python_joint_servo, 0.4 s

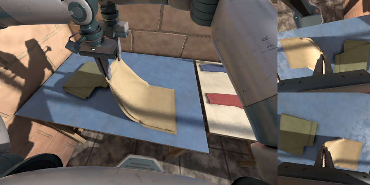R joints 111 -10 -107 63 -60 84 75, 610 167 213, -3 -1 -100, -12 -99 2, 6. L joints 108 45 -92 128 104 -89 76, 471 183 212, 3 -2 -100, 12 99 -2, 6. Torso joints 646. Base. Head 6 53. Camera 130 10 563, 60 6 -80, 10 -100 0
right.servo_j([1.944, -0.178, -1.866, 1.098, -1.051, 1.458, 1.307])
right.gripper.move(0.006)
left.servo_j([1.880, 0.779, -1.604, 2.226, 1.821, -1.556, 1.324])
left.gripper.move(0.006)
torso.move(0.646)
base.move(0.000, 0.000, 0.000)
head.move(0.099, 0.918)

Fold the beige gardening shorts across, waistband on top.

right.servo_j([1.971, -0.181, -1.838, 1.067, -1.032, 1.488, 1.290])
right.gripper.move(0.004)
left.servo_j([1.924, 0.775, -1.580, 2.196, 1.880, -1.604, 1.305])
